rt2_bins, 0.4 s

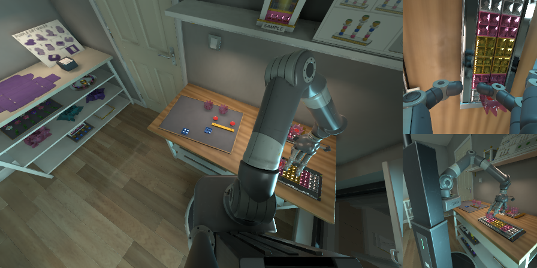R 321 -380 78, -14 8 -99, -88 45 17, 24, tips 0 -25 158, 30 115 165, 0 22 160, -30 115 165. Camera 8 157 824, 53 0 -85, 1 -100 0

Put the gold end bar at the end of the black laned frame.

0 169 193 140 125 124 133 214 128 128 128 128 131 125 128 128 128 128 130 126
